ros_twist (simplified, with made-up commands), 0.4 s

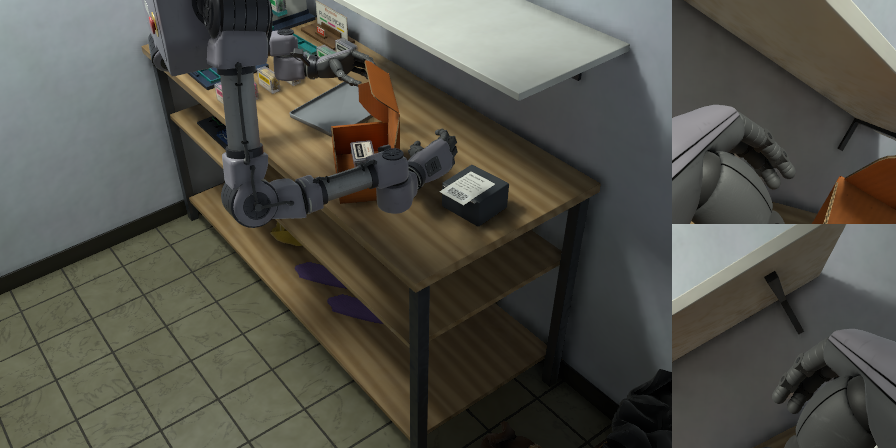R 454 -156 210, 33 91 -26, 92 -25 30, 38, tips 15 20 124, 23 73 126, 5 74 125, -13 74 122, -34 74 109. L 443 193 211, 39 -88 -26, -90 -31 -30, 40, tips 15 -19 124, 23 -74 125, 5 -74 125, -13 -74 122, -34 -75 110. Base. Camera -238 -1514 1205, 25 74 -63, 93 -36 -6

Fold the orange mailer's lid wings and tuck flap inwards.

right_twist: {linear: {x: -0.108, y: -0.044, z: -0.022}, angular: {x: 0.02, y: 0.29, z: -0.17}}
right_gripper: {position: 0.029}
right_thumb: {thumb_x: 0.000, thumb_y: 0.011, thumb_z: 0.000}
right_index: {index_x: 0.000, index_y: -0.010, index_z: 0.001}
right_middle: {middle_x: 0.000, middle_y: -0.008, middle_z: 0.000}
right_ring: {ring_x: 0.000, ring_y: -0.013, ring_z: 0.000}
right_little: {little_x: 0.001, little_y: -0.012, little_z: 0.000}
left_twist: {linear: {x: 0.016, y: 0.029, z: 0.016}, angular: {x: 0.03, y: -0.12, z: -0.11}}
left_gripper: {position: 0.027}
left_thumb: {thumb_x: 0.000, thumb_y: -0.018, thumb_z: 0.000}
left_index: {index_x: -0.002, index_y: 0.013, index_z: -0.001}
left_middle: {middle_x: 0.000, middle_y: 0.012, middle_z: 0.000}
left_ring: {ring_x: 0.001, ring_y: 0.016, ring_z: 0.000}
left_little: {little_x: 0.004, little_y: 0.017, little_z: 0.000}
cmd_vel: {linear: {x: 0.000, y: 0.000}, angular: {z: 0.000}}
